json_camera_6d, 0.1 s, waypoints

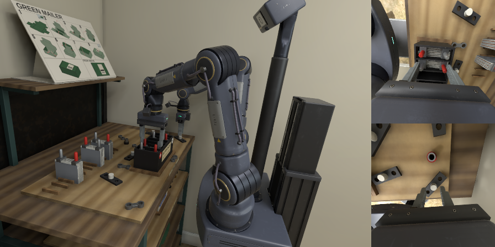R -28 49 1196, -10 95 29, 18 -27 95, 36. L -136 74 854, -10 95 29, -97 -15 18, 69. Base. Camera 449, 10 -95 -29
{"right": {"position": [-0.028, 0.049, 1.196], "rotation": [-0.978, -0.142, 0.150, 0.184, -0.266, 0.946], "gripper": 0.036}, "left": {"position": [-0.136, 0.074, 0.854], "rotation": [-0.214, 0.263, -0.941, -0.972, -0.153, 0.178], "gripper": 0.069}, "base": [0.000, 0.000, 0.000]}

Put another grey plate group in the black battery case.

{"right": {"position": [-0.027, 0.049, 1.196], "rotation": [-0.978, -0.143, 0.150, 0.184, -0.265, 0.946], "gripper": 0.037}, "left": {"position": [-0.136, 0.076, 0.854], "rotation": [-0.221, 0.261, -0.940, -0.971, -0.154, 0.185], "gripper": 0.077}, "base": [0.001, 0.000, 0.001]}
